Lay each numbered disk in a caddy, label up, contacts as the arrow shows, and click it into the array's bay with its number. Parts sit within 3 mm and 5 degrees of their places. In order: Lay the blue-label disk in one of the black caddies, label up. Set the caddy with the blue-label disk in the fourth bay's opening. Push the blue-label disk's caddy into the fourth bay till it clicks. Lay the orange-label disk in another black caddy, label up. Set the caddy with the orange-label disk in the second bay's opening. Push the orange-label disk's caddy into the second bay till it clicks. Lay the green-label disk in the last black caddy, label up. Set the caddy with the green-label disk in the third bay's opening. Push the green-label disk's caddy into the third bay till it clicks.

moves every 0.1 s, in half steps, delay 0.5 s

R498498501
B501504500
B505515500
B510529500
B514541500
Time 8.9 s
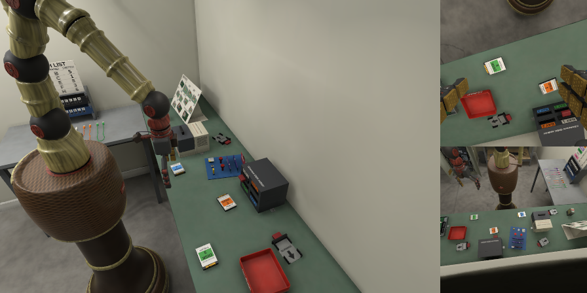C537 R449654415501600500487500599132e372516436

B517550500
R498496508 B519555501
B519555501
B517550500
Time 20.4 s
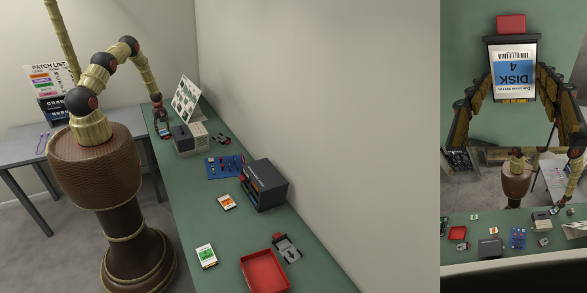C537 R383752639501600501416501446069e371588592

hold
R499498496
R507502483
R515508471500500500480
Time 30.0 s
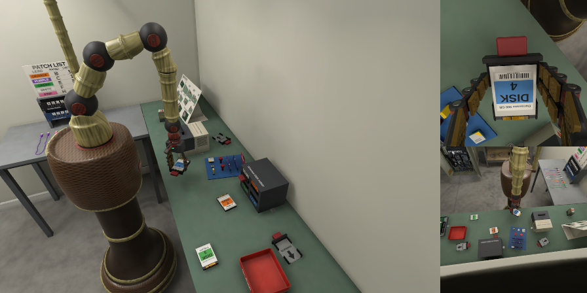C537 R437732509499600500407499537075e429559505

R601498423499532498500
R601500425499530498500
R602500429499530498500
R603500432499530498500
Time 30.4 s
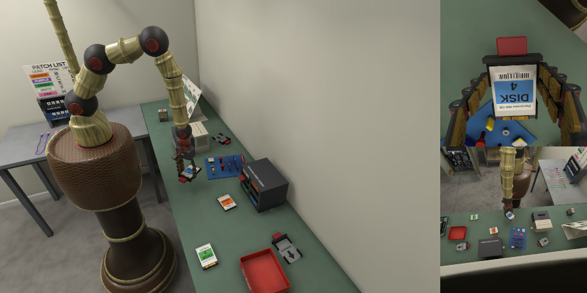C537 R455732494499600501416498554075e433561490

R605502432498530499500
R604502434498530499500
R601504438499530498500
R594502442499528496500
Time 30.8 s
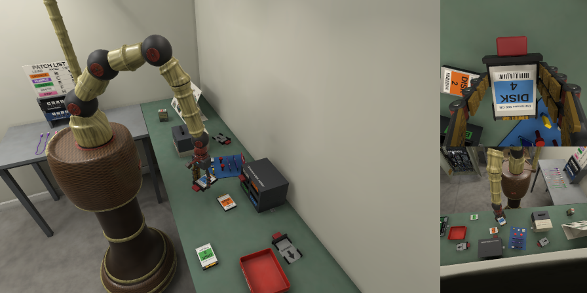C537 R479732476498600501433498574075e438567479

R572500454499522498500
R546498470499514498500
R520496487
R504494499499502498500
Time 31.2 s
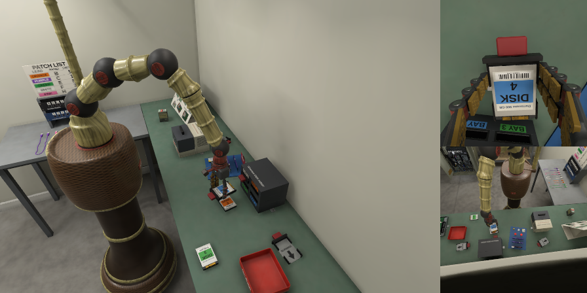C537 R499734463497600501449498586075e444578471

hold
R497494503
hold
hold
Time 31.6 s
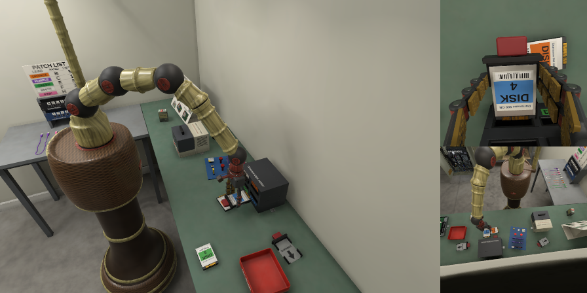C537 R513735454498600501462498592075e446586467

R499496504
hold
hold
R497494503
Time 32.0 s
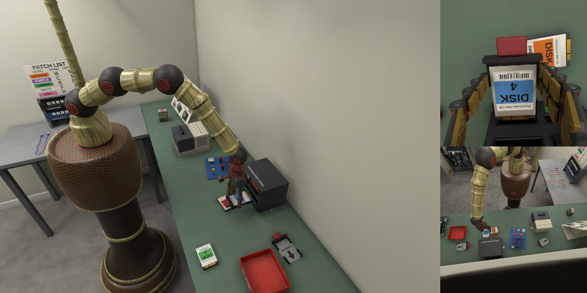C537 R513735454499600501462499593075e447586467

hold
hold
R505510506
R512524510
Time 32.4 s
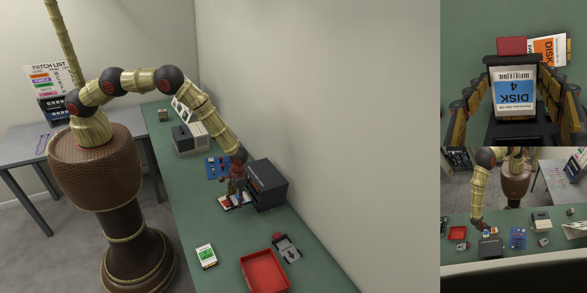C537 R514735455499600501462499593075e447586468

R516526511
R520512510
R519502512
R518496511
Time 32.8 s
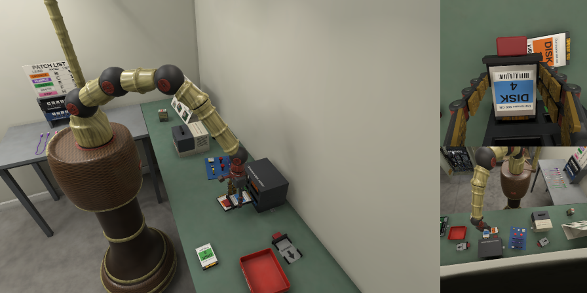C537 R514736455499600501462499593075e447587468

R521492512
R527494514
R533496516
R533496516
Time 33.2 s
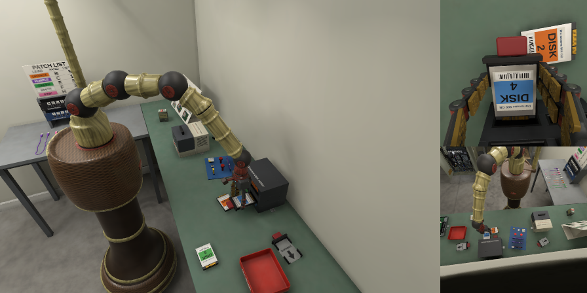C537 R519741457498600501462499593075e449593469

R529496515
R525496514
R514494508
hold
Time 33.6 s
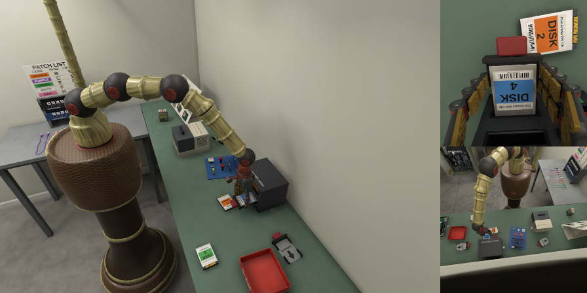C537 R524741460499600500462499593075e451597471

hold
hold
hold
R498494501502500501500
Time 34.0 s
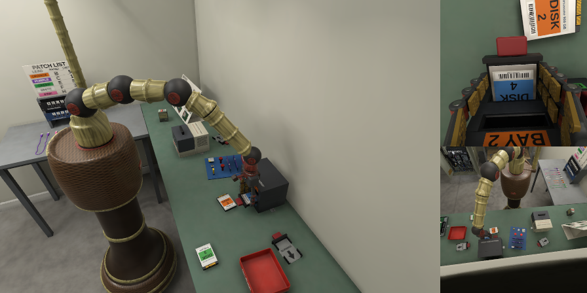C537 R530741462499600501462499593075e452601473

R496494501
hold
hold
hold
hold
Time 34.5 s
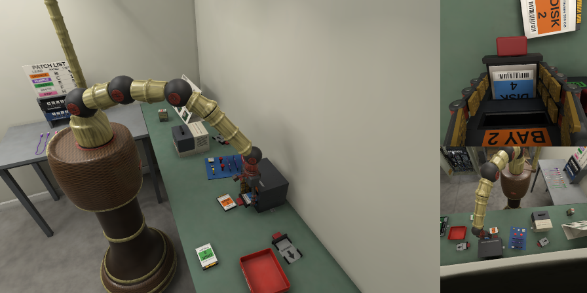C537 R530741462499600501462499593075e452601473

R498494501500500500513
hold
hold
hold
hold
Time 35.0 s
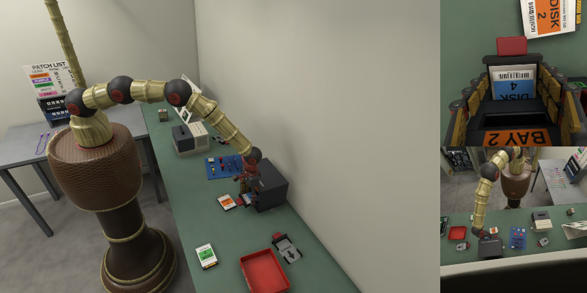C537 R530741462499600501462499592075e452601473

hold
R493488502498500499467
R490470499499498498500
R477464493499494496500
R457472483502488494500
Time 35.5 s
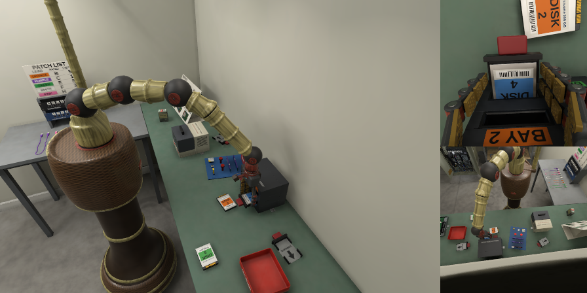C537 R530740462499600501462498593088e452601473

R442486479502482494500
R440494477502480494500
R455508483503482497500
R479524494502486499500
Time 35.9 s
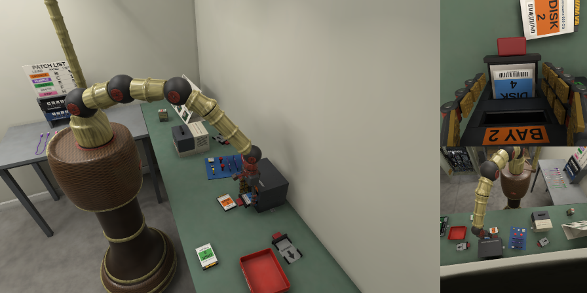C537 R529737461500600500461500592086e451595472

R501530502500492500500
R516518509500496500500
R527502514
R538494519
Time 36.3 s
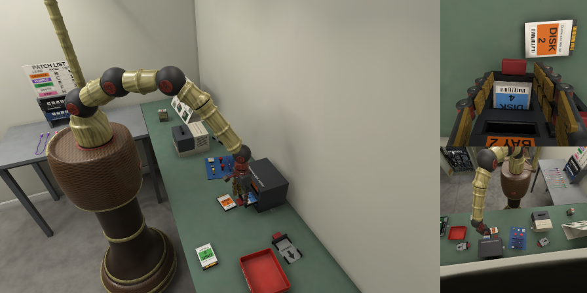C537 R518735457504600502450501586055e447586468

R546494522
R544496521
R539496517
R529496515
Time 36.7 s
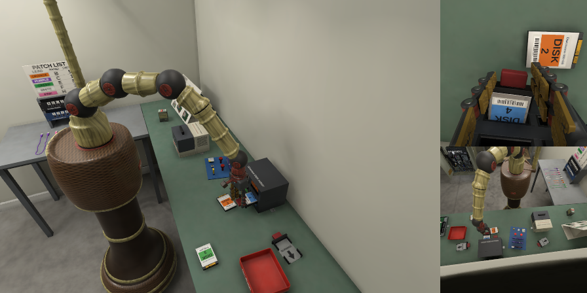C537 R519741457504600503445500583055e448592468

R521496512
R518496509
R522496510
R530496513
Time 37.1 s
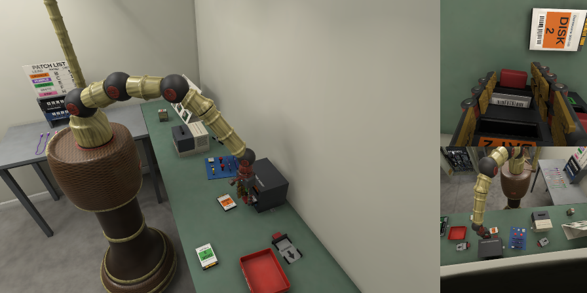C537 R529740461504600503445500583055e451598471

R531496515
hold
R518496509
R499496502
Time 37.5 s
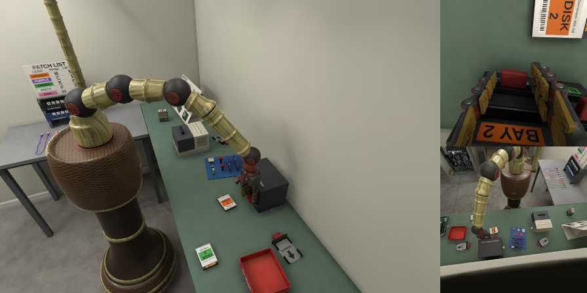C537 R532740462503600503445499583055e452602472

R490496497502502492490
R490496499502500494490
R492496500501500496490
hold
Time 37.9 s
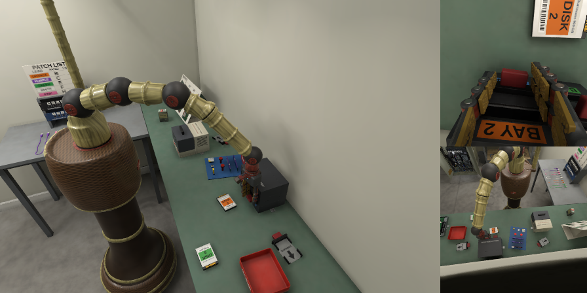C537 R532740463501600502444499583055e453604473

R494494500500500500500
R494494500500500500486
hold
hold
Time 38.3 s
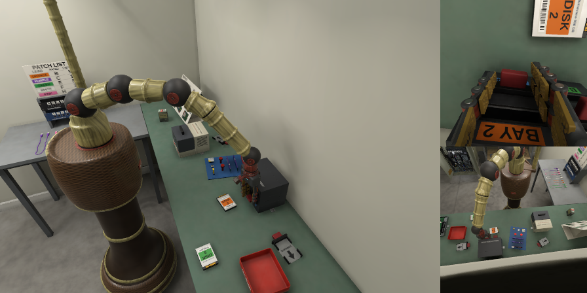C537 R532741463504600503445500583055e452600472

hold
hold
hold
R495496503498500499493
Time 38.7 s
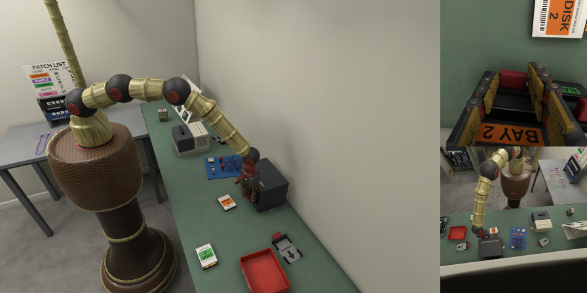C537 R531740462505600504445500583044e451599472

R494496500
R490496499
R488496499500500500512
hold
hold
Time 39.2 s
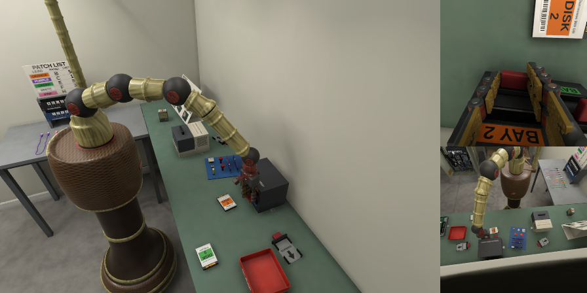C537 R531740462505600503445500583042e451599472

hold
hold
hold
hold
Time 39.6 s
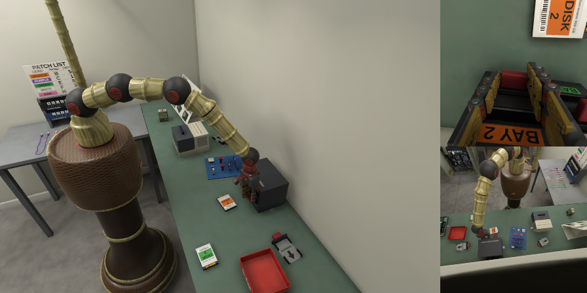C537 R531740462505600504445500583043e451598471

hold
R498494501
hold
hold
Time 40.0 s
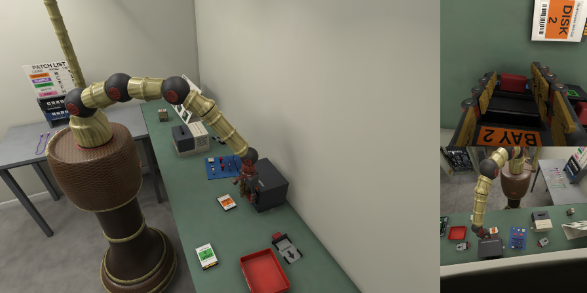C537 R530740462505600504445500583054e451598471

R494480500497500503500
R492462500494500507525
R492436500494498507500
R485424502496492505500
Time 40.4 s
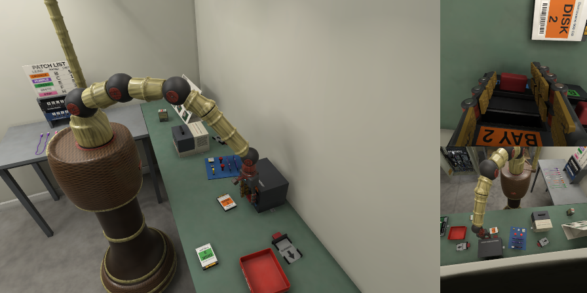C537 R530740462505600503445500583054e451598471

R479428502499478502500
R469448506499462502500
R457480511500440500500
R452502515502424501500
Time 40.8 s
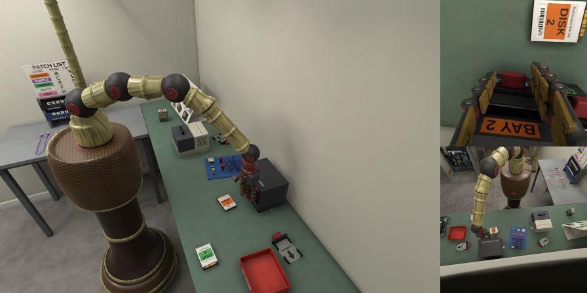C537 R529734461501600501444500583054e450593473

R445520517501416502500
R447524518500414500500
R444530519500414500500
R446534520500416500500
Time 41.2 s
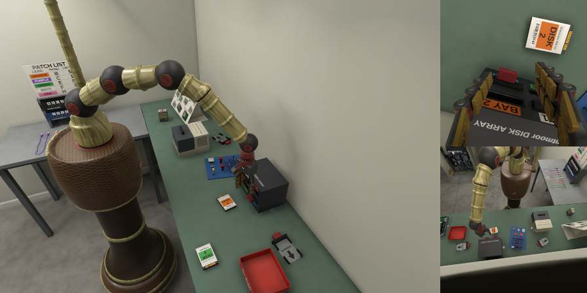C537 R522724463501600500419501558079e446581473

R447548518500420500500
R450560515500426500500
R466564511500448500500
R479560507500470500500
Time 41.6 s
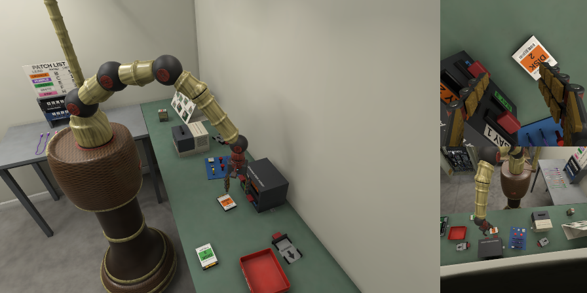C537 R512729466500600500400500506079e445579475

R491550504500486500500
R496536501
R496518501
hold
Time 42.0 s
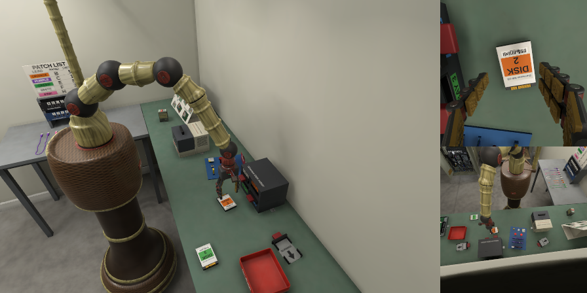C537 R503741469500600500410500456079e446584476

hold
R498494501500500500500
R498498501
R499508502
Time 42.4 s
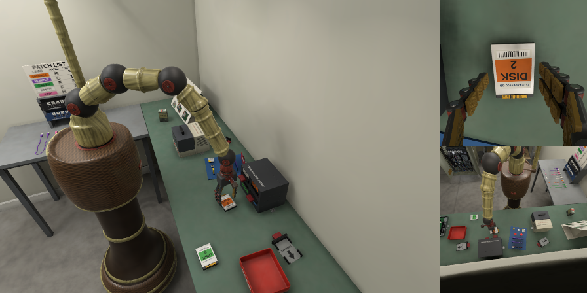C537 R502751469500600500413500450079e448591476

R499518504
R497512503
R498502501
hold
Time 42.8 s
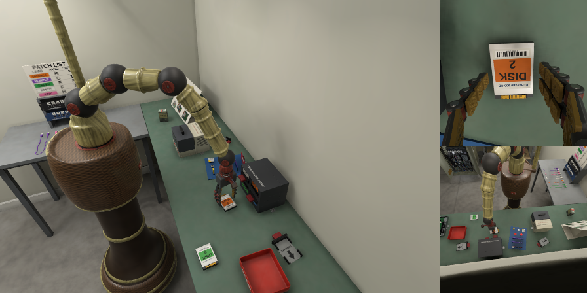C537 R502750469500600500413500450079e448591476

R496496501500502500478
hold
hold
hold
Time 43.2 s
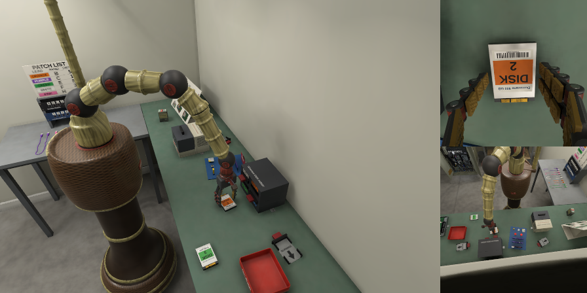C537 R502753470500600500413500450079e448594476

hold
hold
R498496499
hold
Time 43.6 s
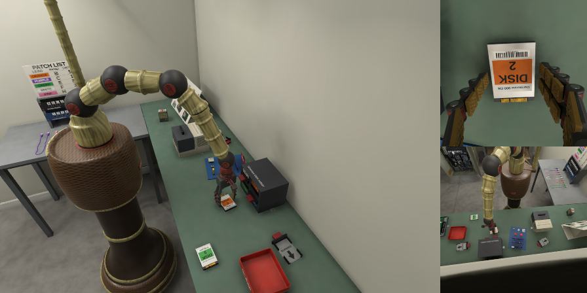C537 R502753470500600500413500451076e448594476

hold
hold
hold
hold
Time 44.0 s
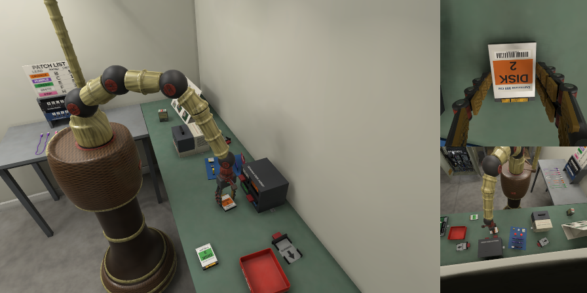C537 R502753470500600500413500451069e448594476

R498472508
R496444520500498500500
R496418544
R490408572502498501500
R490406591501496502500
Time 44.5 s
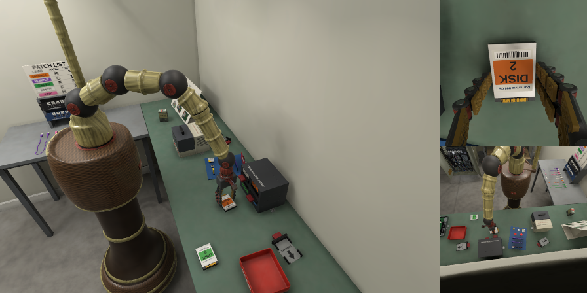C537 R502753469500600500413500451069e448594476

R492416602503496503500
R494434607501496502500
R495448611502496501500
R495462617502494501500
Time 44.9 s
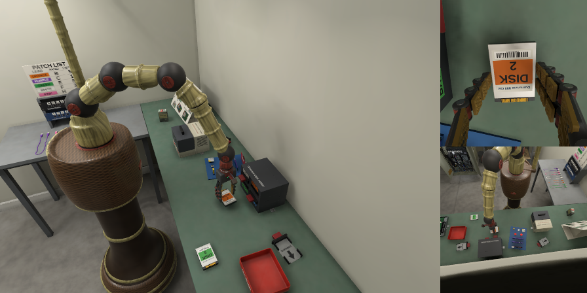C537 R501742476500600500413500450069e445581482

R496472622500494500500
R497484626500494500500
R497490626500494500500
R495494626501494498500
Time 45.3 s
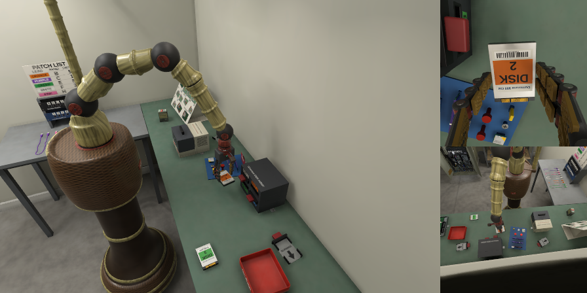C537 R499726498499600501415500448069e440569495

R495494626501494498500
R496496624501494498500
R498498624501496498500
R496500624500496500500
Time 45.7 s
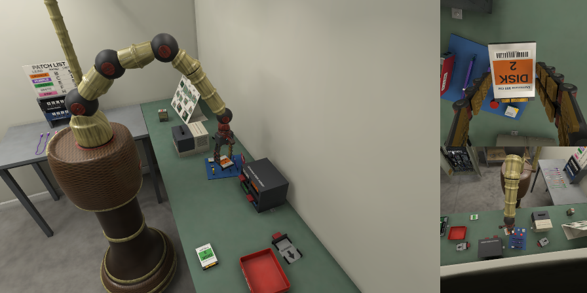C537 R499722524499600500417499444069e437569512

R494502623500494500500
R494506623501494498500
R492510623502494499500
R488520619502494499500
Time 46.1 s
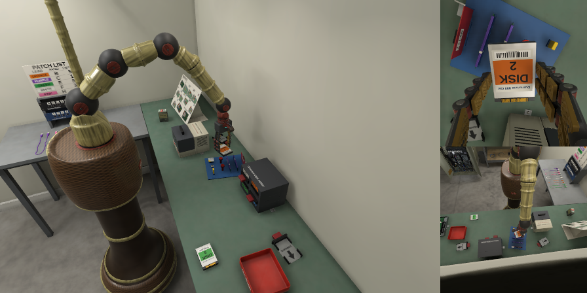C537 R498722552500600499419499441069e434573528

R489526618502494499500
R486538615502494501500
R484546612504494501500
R485556602504494499500
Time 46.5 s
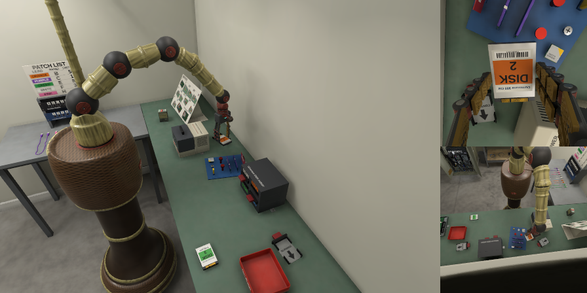C537 R497724579500600498422498438069e432582543

R487560590504496499500
R488558557
R493548525502498499500
R497522503
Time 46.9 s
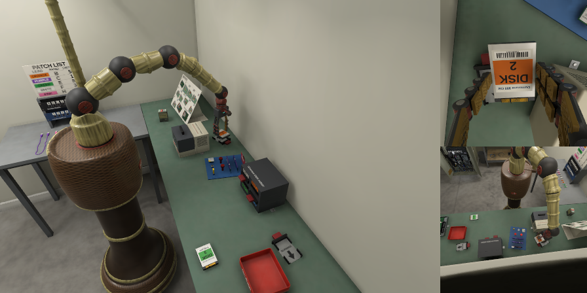C537 R494731605499600498424498435069e429599557

R499502496
hold
hold
hold
